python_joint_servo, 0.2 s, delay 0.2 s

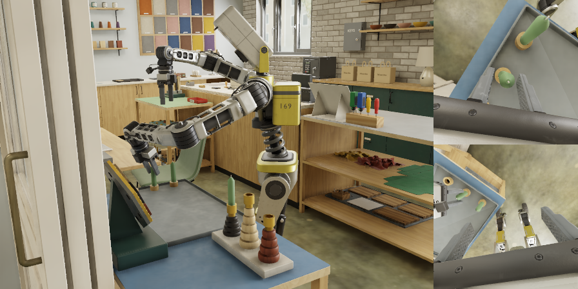R joints 113 13 -93 75 -68 98 -117, 465 -23 1183, 0 0 -100, 0 -100 0, 110. L joints 61 38 -67 75 92 -87 92, 479 173 909, -21 -37 -91, -87 49 0, 38. Torso joints 472. Base. Camera -126 1788 1417, 19 -95 -23, -98 -19 -3
right.servo_j([1.980, 0.223, -1.616, 1.308, -1.195, 1.717, -2.037])
right.gripper.move(0.110)
left.servo_j([1.070, 0.657, -1.168, 1.304, 1.611, -1.522, 1.610])
left.gripper.move(0.038)
torso.move(0.472)
base.move(0.000, 0.000, 0.000)

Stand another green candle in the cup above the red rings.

left.servo_j([1.053, 0.651, -1.171, 1.290, 1.599, -1.504, 1.594])
